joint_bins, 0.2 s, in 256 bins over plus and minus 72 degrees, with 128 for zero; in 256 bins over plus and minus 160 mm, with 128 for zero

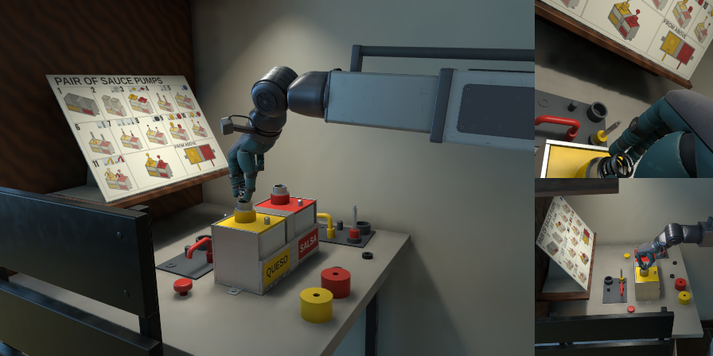R joints 4 95 132 -23 -63 38, 760 -104 183, 3 -3 -100, 79 -61 4, 16, tips 15 32 122, 24 62 123, 6 63 123, -8 28 65, -17 31 56. Torso joints 705. Base. Camera 385 603 388, 40 -89 -22, -91 -41 -3

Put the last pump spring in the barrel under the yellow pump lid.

128 128 128 128 128 128 5 128 128 128 128 128 128 128 128 128 128 128 128 128 128 128 128 128 128 128
